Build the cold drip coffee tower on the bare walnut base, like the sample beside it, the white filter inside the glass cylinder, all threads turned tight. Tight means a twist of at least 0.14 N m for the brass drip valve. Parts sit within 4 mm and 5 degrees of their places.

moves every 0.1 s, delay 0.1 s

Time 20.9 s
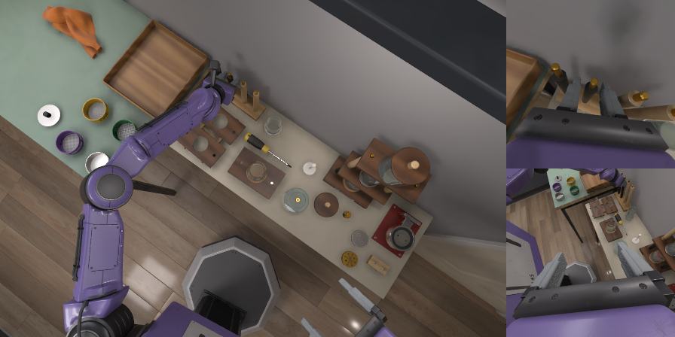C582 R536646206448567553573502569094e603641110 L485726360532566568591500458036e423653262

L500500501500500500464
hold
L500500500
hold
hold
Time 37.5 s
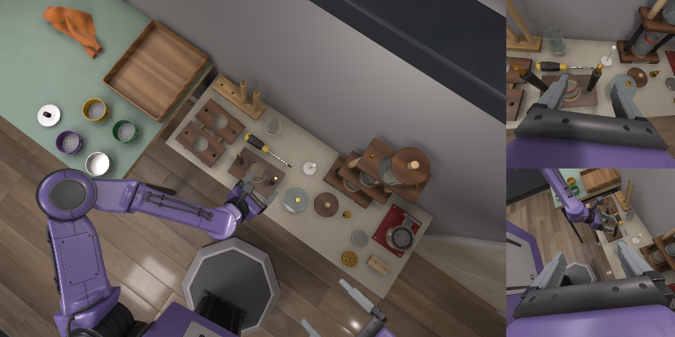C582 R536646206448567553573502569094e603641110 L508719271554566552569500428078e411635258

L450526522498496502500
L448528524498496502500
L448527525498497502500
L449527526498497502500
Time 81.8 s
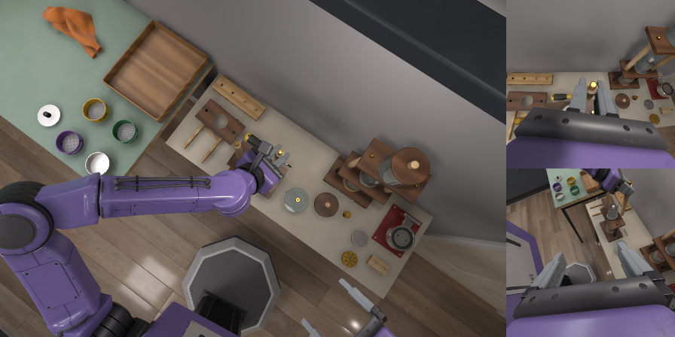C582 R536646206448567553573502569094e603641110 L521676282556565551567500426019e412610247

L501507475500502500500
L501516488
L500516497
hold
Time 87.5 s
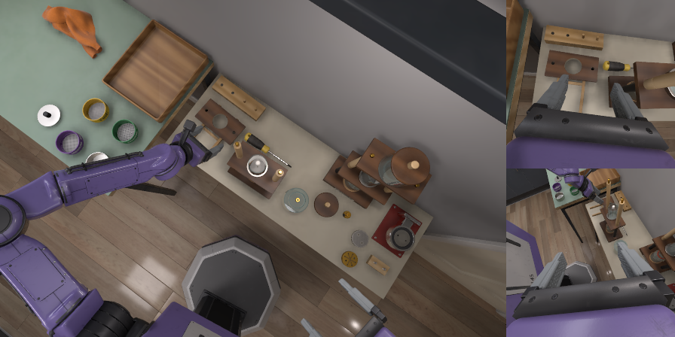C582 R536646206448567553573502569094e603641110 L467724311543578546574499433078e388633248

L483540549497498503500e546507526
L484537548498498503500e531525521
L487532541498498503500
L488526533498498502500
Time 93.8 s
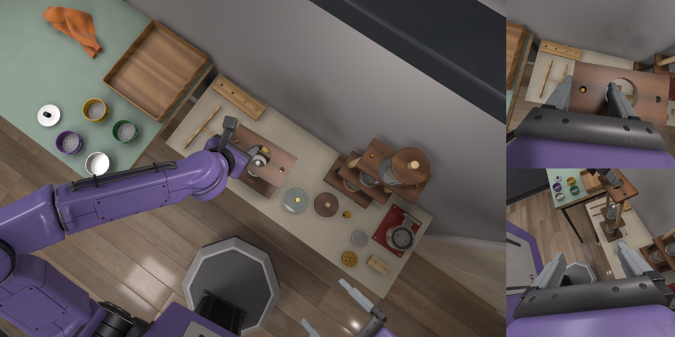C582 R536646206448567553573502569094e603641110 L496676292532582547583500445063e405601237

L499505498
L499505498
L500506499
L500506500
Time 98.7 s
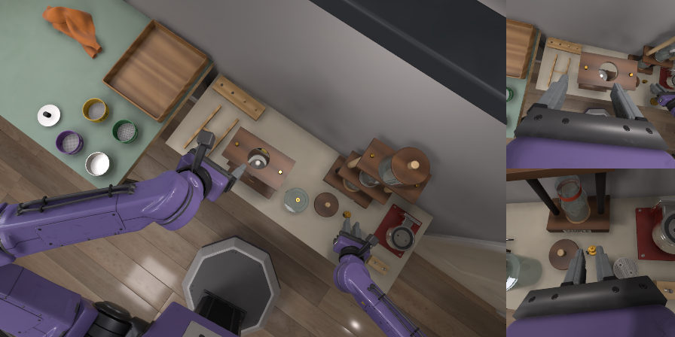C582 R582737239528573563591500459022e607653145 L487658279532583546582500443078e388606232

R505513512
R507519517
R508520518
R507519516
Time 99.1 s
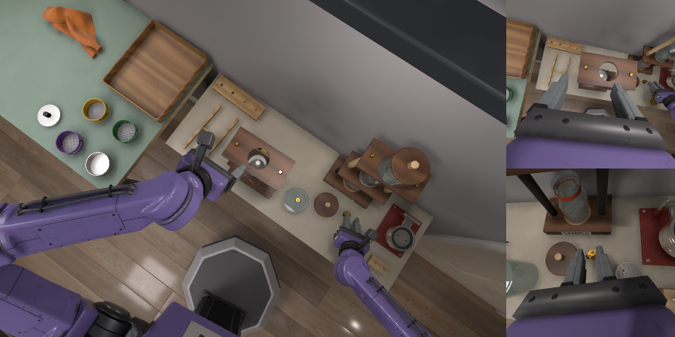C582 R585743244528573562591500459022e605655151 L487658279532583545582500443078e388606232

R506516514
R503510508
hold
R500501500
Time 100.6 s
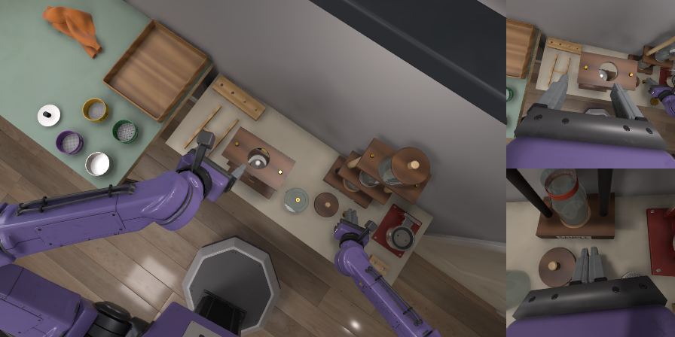C582 R586747248528573562591500459004e604657154 L487658279532583545582500443078e388606232

R495481499500497500500
R487473499500493500500
R477471498500488500500
R466475499500483500500
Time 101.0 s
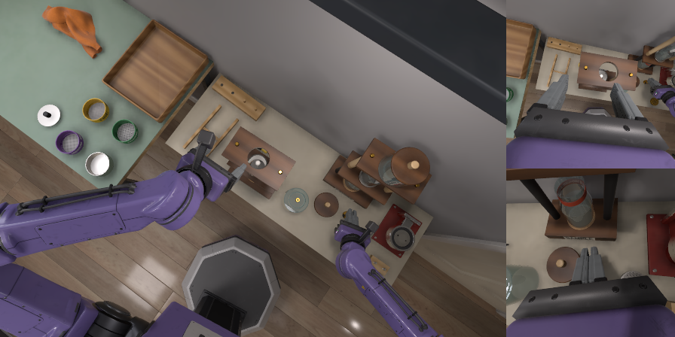C582 R582740247523573564594500466004e605653152 L487658279532583545582500443078e388606232

R457479501500481500500
R451484502500480500500
R448484502500480500500
R448480501500479500500
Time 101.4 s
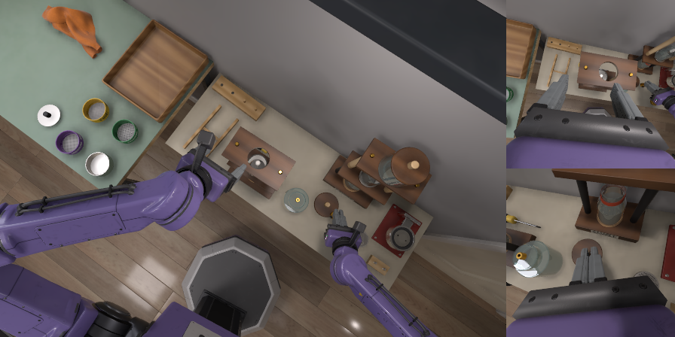C582 R566733248508573568599500489004e605649153 L487658279532583545582500443078e388606232

R449475500500480500500
R451470500500481501500
R453468500500482501500
R461472501500485500500
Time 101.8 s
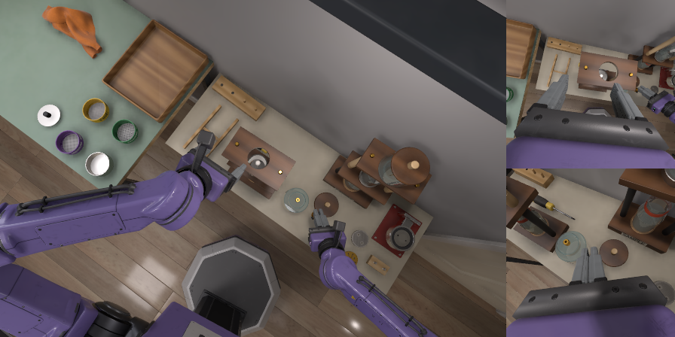C582 R549723248491573567599500513004e603643157 L487658279532583546582500443078e388606232

R470479501500488500500
R483488501
hold
R498499500
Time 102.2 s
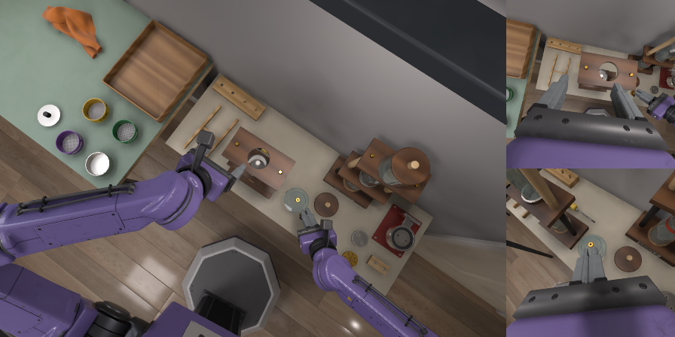C582 R541718248484573566597500523004e602638159 L487658279532583545582500443078e388606232

hold
hold
R497500509
R495501519
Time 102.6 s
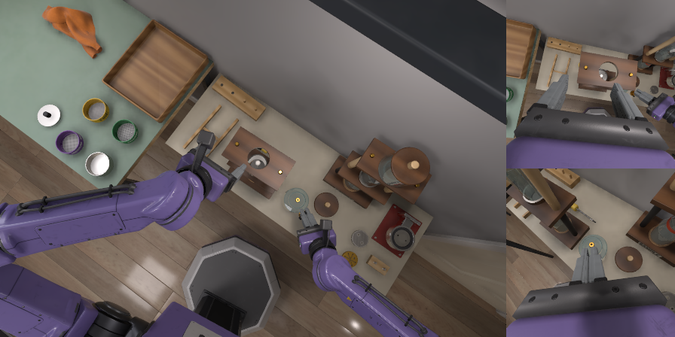C582 R540718249484573566597500523004e601639160 L487658279532583546582500443078e388606232

R493502527
R492503529
R494507524
R496510516
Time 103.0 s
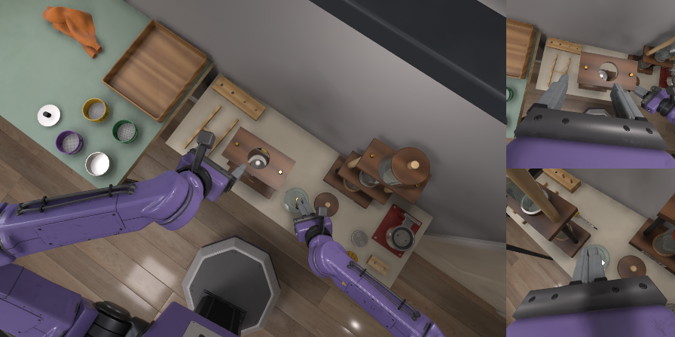C582 R538719259484574566597500523004e597639168 L487658279532583545582500443078e388606232

R498509507
hold
hold
hold
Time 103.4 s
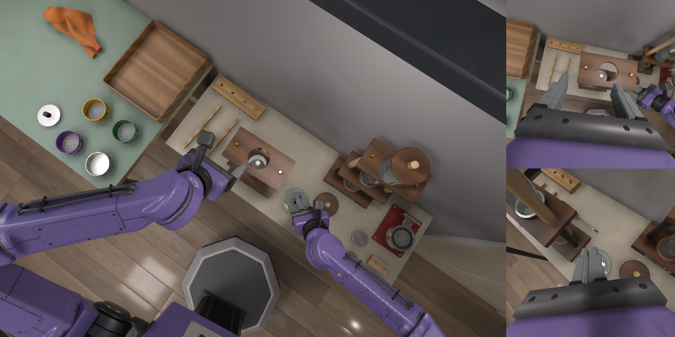C582 R537721260484573566597500523004e596641170 L487658279532583546582500443078e388606232

hold
R500501500
R501502500
R501504500
R500505500
R500506500
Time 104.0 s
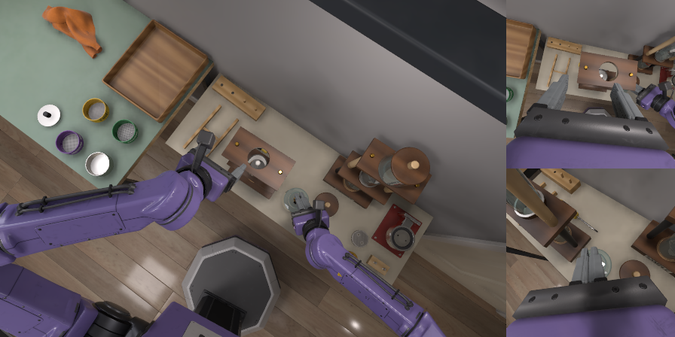C582 R538722261484573566597500523004e596642171 L487658279532583545582500443078e388606232

R500506500
hold
R500500500
hold
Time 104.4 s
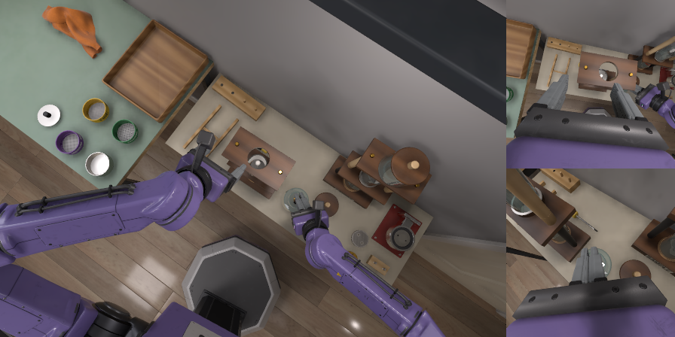C582 R538723260484573567597500523004e597642171 L487658279532583546582500443078e388606232

hold
hold
hold
hold
R500499500500504500500
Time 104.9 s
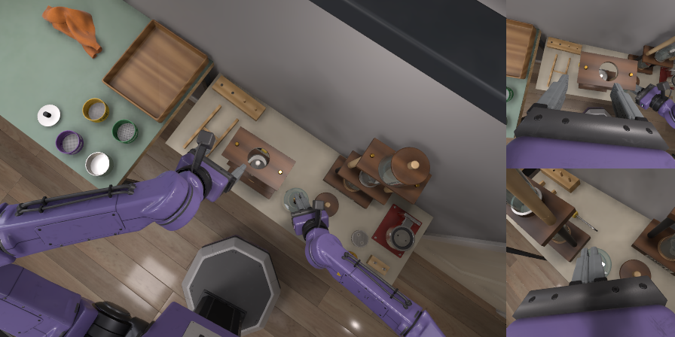C582 R538723260484573566597500523004e596642171 L487658279532583546582500443078e388606232

R501499500500509500500
R501500500500515500500
R502499500501519500500
R502499500501522500500
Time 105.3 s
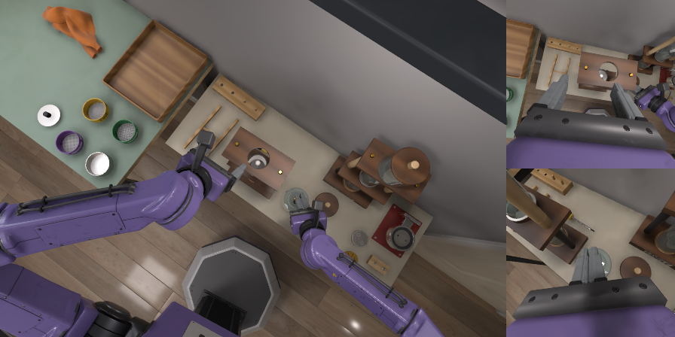C582 R538723261494573568600500508004e595644173 L487658279532583545582500443078e388606232

R501499499500522500500
R501500499500519500500
R501500499500515500500
R501499500500509500500
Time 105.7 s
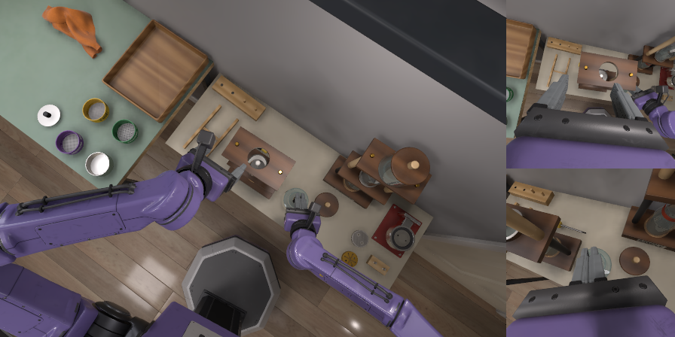C582 R538723260511573568599500484004e592644178 L487658279532583545582500443078e388606232

hold
hold
hold
R500500499500500500540
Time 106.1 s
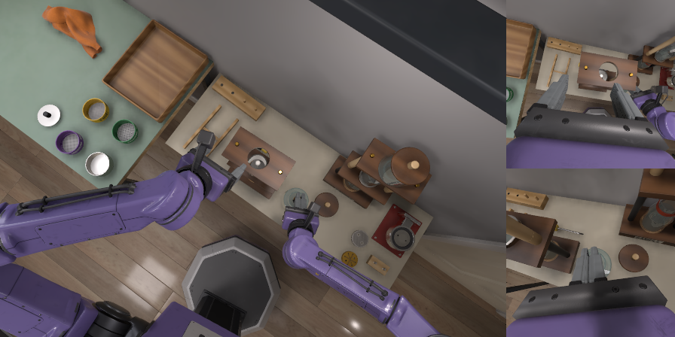C582 R539723261513573567598500481004e591644179 L487658279532583545582500443078e388606232

R500500499500500500540
R500500499500500500540
R500500500500500500531
hold
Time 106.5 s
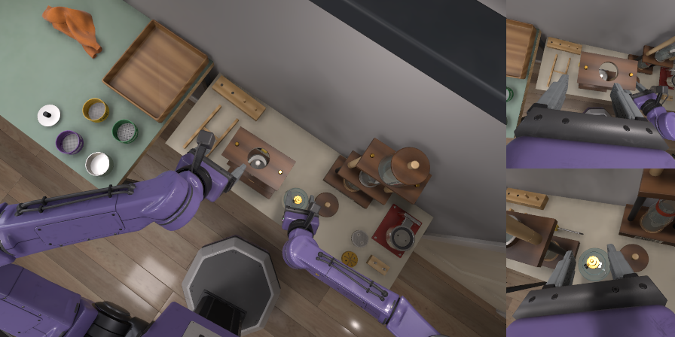C582 R539723260513573567598500481076e591644179 L487658279532583545582500443078e388606232

hold
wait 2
R500509500
R500517500500501500500
R500524500500502500500
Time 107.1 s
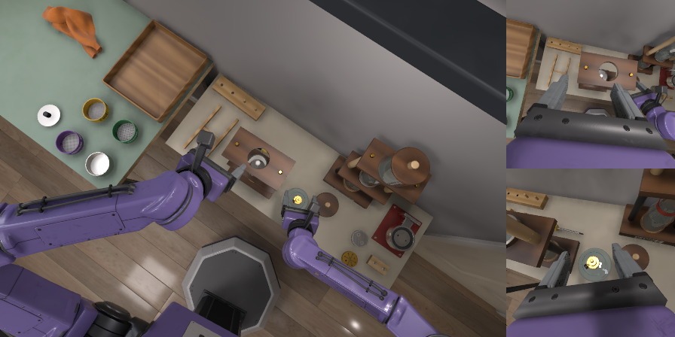C582 R539726260513573567598500480076e591646180 L487658279532583546582500443078e388606232

R500525500
R499525500501502500500
R499523500501502500500
R500515500
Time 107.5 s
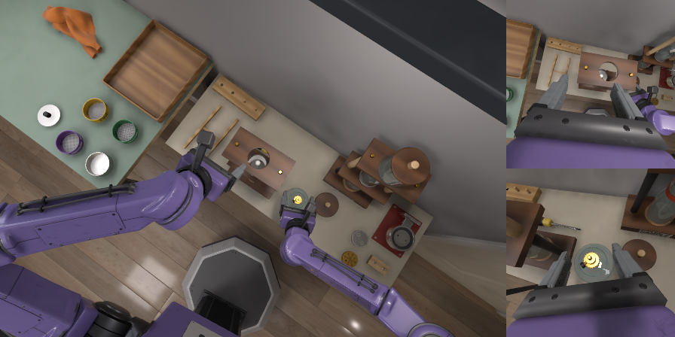C582 R538735261515573567597500478076e589651182 L487658279532583545582500443078e388606232

hold
hold
hold
R500500500500500500460
R500500500500500500460
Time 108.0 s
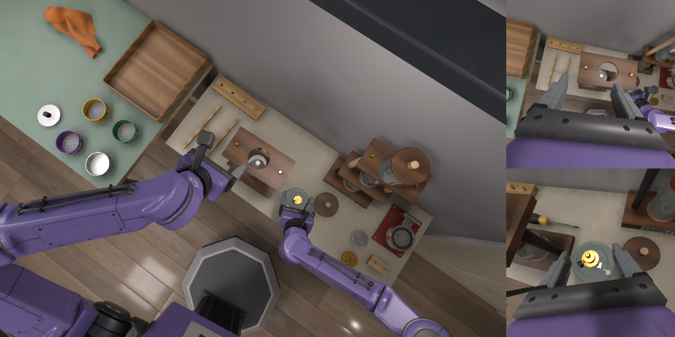C582 R538736261516573567597500477076e588653182 L487658279532583546582500443078e388606232

R500500500500500500460
R500500500500500500490
R500500500500500500490
R500500500500500500490
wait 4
R500488500 L503499499496500496516e497508506
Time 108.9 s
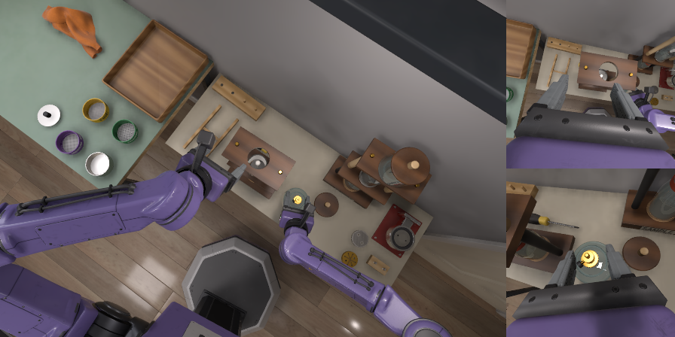C582 R539736261515573567597500477054e588653182 L487658279532583545582500443078e388606232

R500474501502498500500 L507498498492499492500e494518512
R502455504506495501500 L512497497487498487500e491528518
R504443506510492503500 L515497496484497483500e491530518
R507434509514489504500 L518495496481497480500
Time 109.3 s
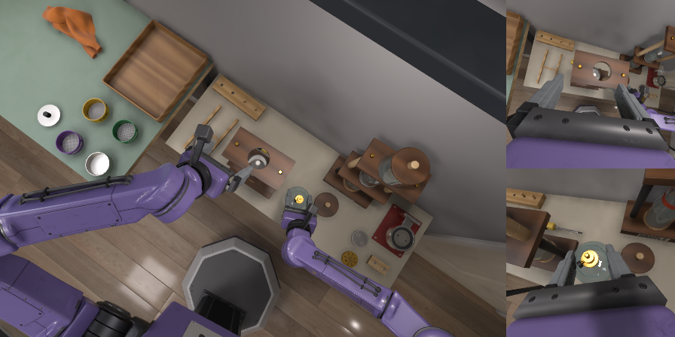C582 R539724262511569572598503482054e592647177 L490657278542583535582481446094e386614237

R508431509516487504500 L520494495480497478500
R507431510517487504500 L521493495479497477500
R504430511518486504500 L520493495479497477500
R499431513519486505500 L519493496479497477500
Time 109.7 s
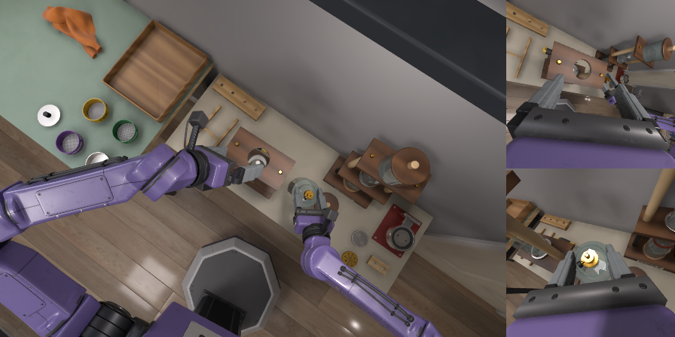C582 R542700265496554584600510499054e600641164 L498655276563576517574448458094e384622241

R496433513519485505500 L519492497479497477500
R499439507518486504500 L519491496479497477500
R506446499516487504500 L520491496479498477500
R515449489516487504500 L519491496478498477500
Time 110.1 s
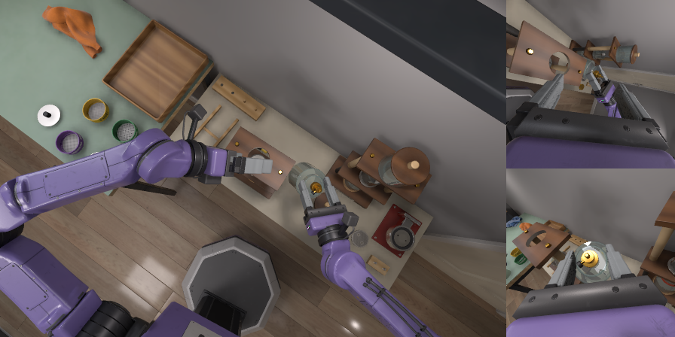C582 R541678268478534591597513519054e604641153 L504652275581558501557421478094e382629243

R521449482517486505500 L519490497478497477500
R518448483518485505500 L518490497479497477500
R510448488518485505500 L518489497479497477500
R499442497520483505500 L517490498479497477500
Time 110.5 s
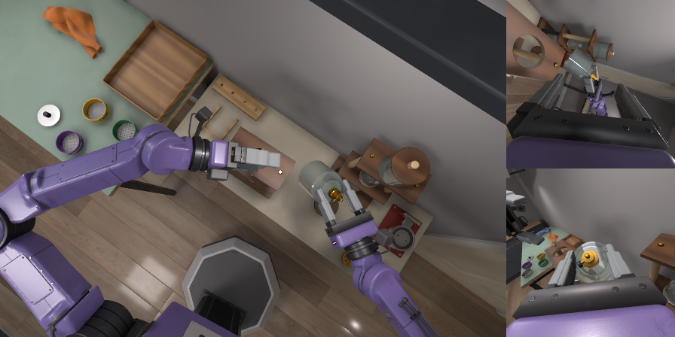C582 R547660263460513591591513538054e607645139 L511648274594533492533406503094e382637246

R491437502521482505500 L516490500479497478500e504531509
R489440503520483505500 L515491500480497479500e505535509
R490446501518485505500 L514491499482498481500e506539509
R492454500516487504500 L513491498483498482500e509545507
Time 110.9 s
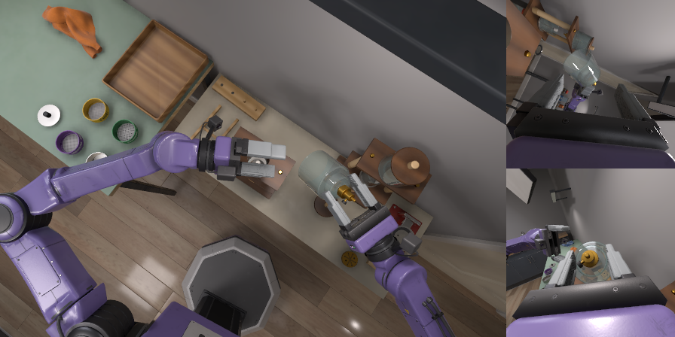C582 R544639263442490581581506559054e607652141 L517645274599506491508404528094e384648249

R494461500513489504500 L513491498483498481500e512555506
R495471500510492503500 L512491500483498482500e515558503
R497483500 L509493501486498484500e515552500
L506494501490498488500e512539498
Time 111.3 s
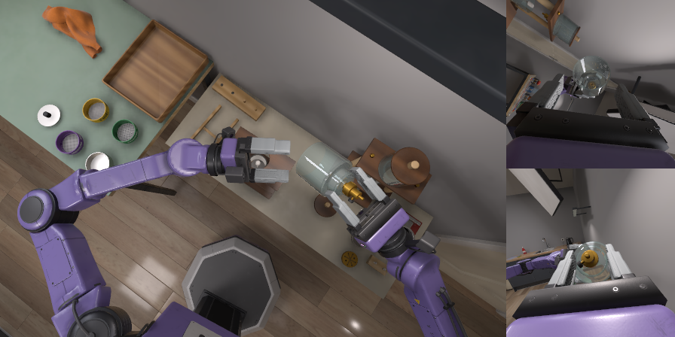C582 R542628264434478572574500568054e607655146 L521642274599484494488412546094e389666250

Le507523498
L501498499498499497500
L500499499
hold
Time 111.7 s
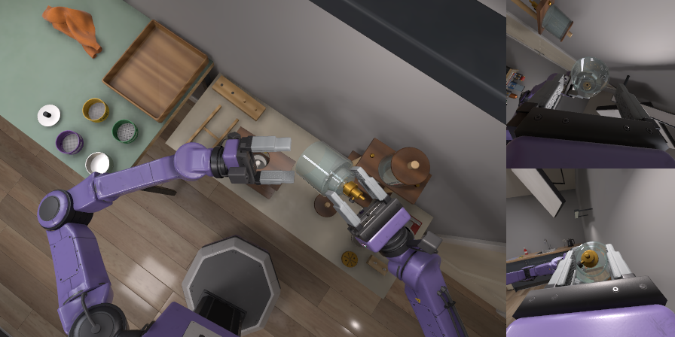C582 R542628263434477572574500568054e606655146 L522642274597478497482415550094e390672250

hold
L511498498
L521496497499501499500
L529494497e527505512
R501500500 L530494498e528506511
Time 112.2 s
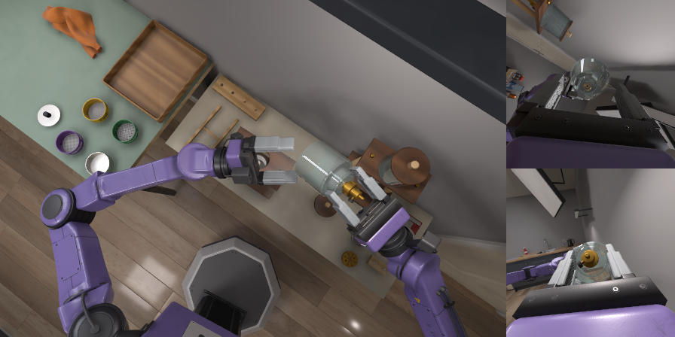C582 R542627263434477572574500568054e606655146 L526641274597477496482416551094e396672252

L528493499e526503510
L524494499e523500509
L515496498e515498506
Le507500502
